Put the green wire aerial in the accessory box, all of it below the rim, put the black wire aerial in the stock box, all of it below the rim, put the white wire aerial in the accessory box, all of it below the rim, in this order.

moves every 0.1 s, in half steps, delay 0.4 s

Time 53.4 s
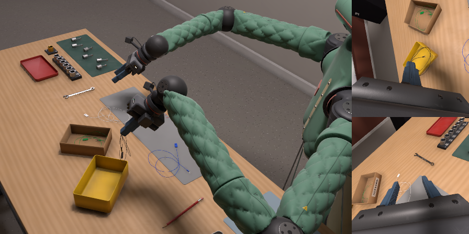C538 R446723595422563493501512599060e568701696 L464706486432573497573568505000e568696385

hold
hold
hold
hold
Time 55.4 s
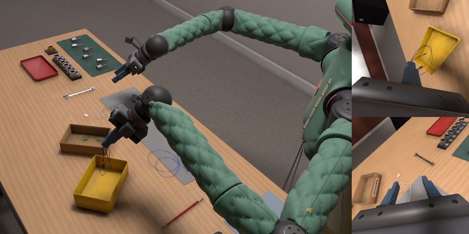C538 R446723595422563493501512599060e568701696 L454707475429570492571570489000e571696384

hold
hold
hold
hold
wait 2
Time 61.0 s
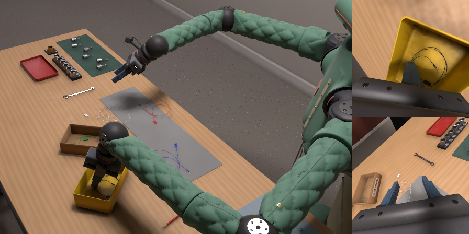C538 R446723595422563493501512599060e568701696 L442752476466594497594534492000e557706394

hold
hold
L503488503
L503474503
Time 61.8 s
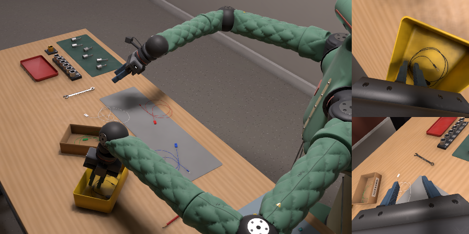C538 R446723595422563493501512599060e568701696 L442752476466594497594534492016e557705394

L517442499498500528505
L516456497497500524500
L513470500496500517500
hold
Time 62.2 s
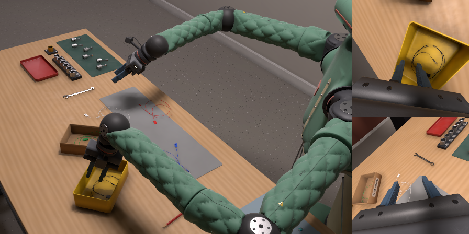C538 R446723595422563493501512599060e568701696 L443742476463593497593537492030e558703393

L503494503500502503500
hold
hold
R502500493495506494500 L514488501500498503507
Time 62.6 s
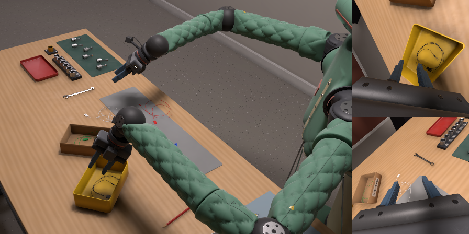C538 R446723595422563493501512599060e569701696 L446733475448585494585551491035e563702389

R500506484490512488500 L528478502500498506526e506494495
R495512473486520480500 L548464504499500511500e523490481
R493516470483524477500 L564454504499500517540e532490479
R493518464482524476500 L579444507497500521528
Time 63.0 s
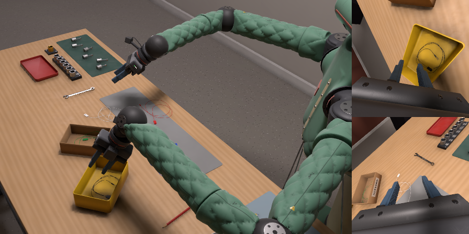C538 R446724594422563493501512599060e568701696 L446733475447585495585552490035e564702389

R493516467482526476500 L585438507497500521528
R494522468481526474500 L580444508498500520500
R493520467481526474500 L569448507499500517506
R494520468482524476500 L551464504498500513500
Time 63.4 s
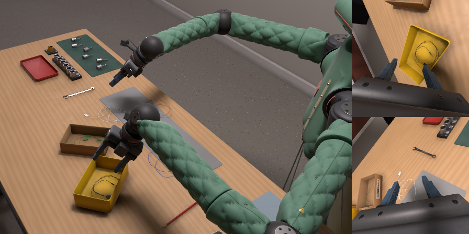C538 R444727589430572496515520597060e563702688 L455727476441581494581558490076e570700384

R494522468482524476500 L534476503499500508500
R494522471482526476500 L518486503
R494524471484526474500
R494526471488526473500
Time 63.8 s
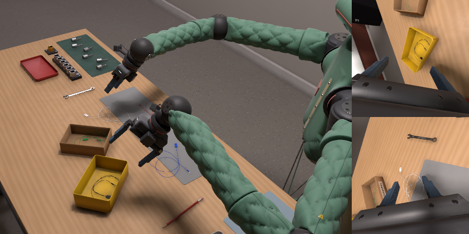C538 R443731582444583497537528589060e557704678 L470716477430571493571569489110e579697379

R495528473494526471503 L501496502
R497530474500526472500
R497532474502526472505
R498534479505526472500
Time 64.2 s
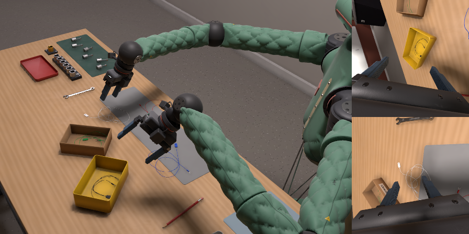C538 R441736576459591495557530576060e552707667 L475713477427568492569572489110e582697377

R498534479505526472500
R499528483503522476500
R500522487503516482500
R502510496502510490500
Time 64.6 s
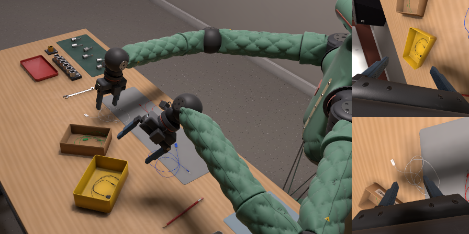C538 R439743570478598500575517563065e547708652 L475713477428569492569572489110e582697377

hold
hold
hold
R501498502498500501475
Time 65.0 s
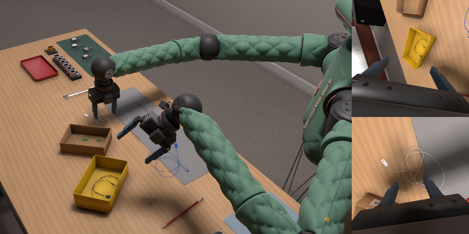C538 R438750566496600504586501551065e543708638 L475713477428569493569572489110e582697377

R501502502
R503506503498502501500
R504508502
R504508502
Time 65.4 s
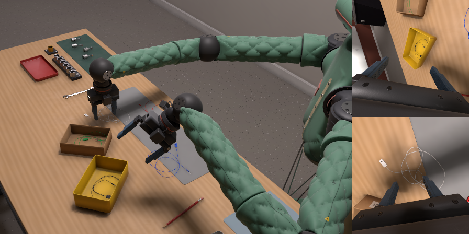C538 R438751566498600505587500549065e543708637 L475713477428568492569572489110e582697377

R503506500
R503506500
R503506500
R504504502
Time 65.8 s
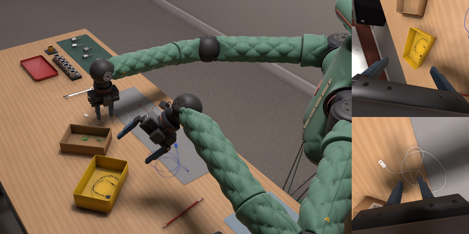C538 R438752566497600504588501548040e543709637 L475713477428569492569572489110e582697377

R503504503
R503504503
R503504500
R504496502
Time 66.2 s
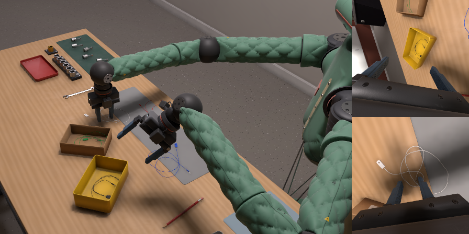C538 R438755566497600504587501548040e543710637 L475713477428569493569572489110e582697377

hold
hold
hold
R503496500
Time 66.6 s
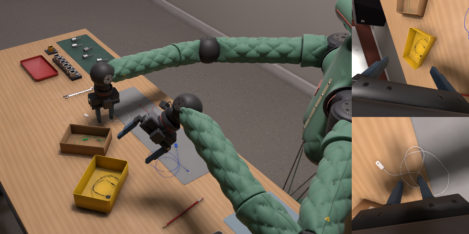C538 R438755566497600504587501548040e543710637 L475713477428568493569572489110e582697377

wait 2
R503498500
R503500500500500500496
hold
R503500500500500500496
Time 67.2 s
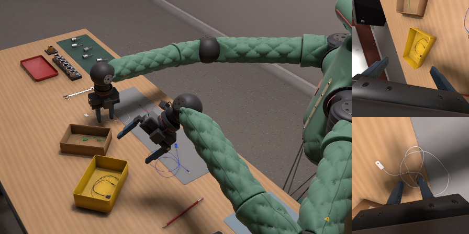C538 R438755566497600504587501548040e543710637 L475713477428569493569572489110e582697377

R503500500500500500496
hold
R503500500498500501496
hold
R501500502500502500496
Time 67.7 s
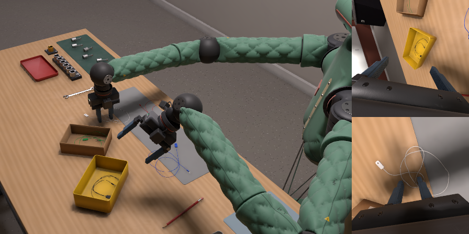C538 R438755566497600505587500549032e543710637 L475713477428568492569572489110e582697377

hold
R503500500500500500496
hold
R504500502498500501496
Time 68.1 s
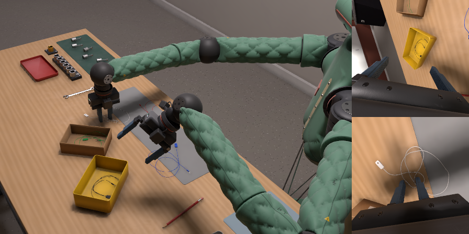C538 R438755566497600504587500549024e543710637 L475713477428569492569572489110e582697377

hold
R503500503500500500496
hold
R504500502500500500497
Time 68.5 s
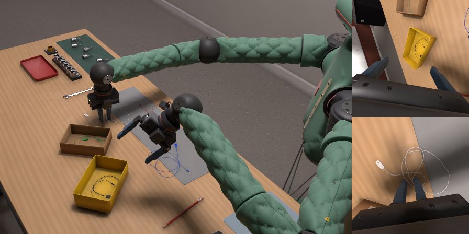C538 R438755566497600505588500548017e543710637 L475713477428569492569572489110e582697377

hold
R501500502500500500497
hold
R501500502500500500497
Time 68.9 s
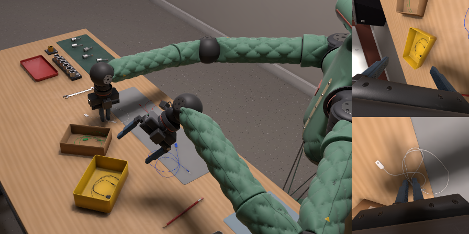C538 R438755566497600504588500548009e543710637 L475713477428568493569572489110e582697377

hold
hold
hold
hold
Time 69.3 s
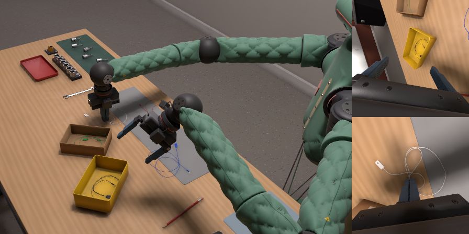C538 R438755566498600504587500548000e543710637 L475713477428568493569572489110e582697377

hold
hold
hold
hold
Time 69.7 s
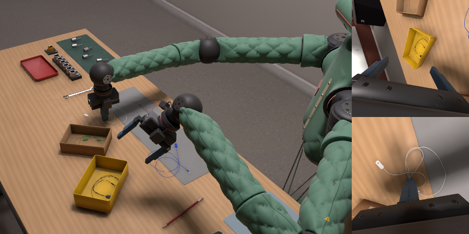C538 R438755566498600504587500548000e543710637 L475713477428569493569572489110e582697377

R504486502
R504468502500500503500
R503444500498496510500
R502426499497490518500
R502406496498484525500
R502396496497482531500
R502390496497482531500
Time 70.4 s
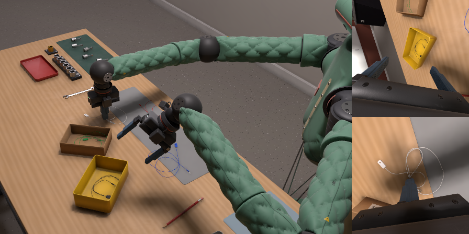C538 R438752566496600504587501548000e543709637 L474713477428569493569572489110e582697377

R502394496497482531500
R500394494496482532500
R500392494496482532500
R501398492496482532500
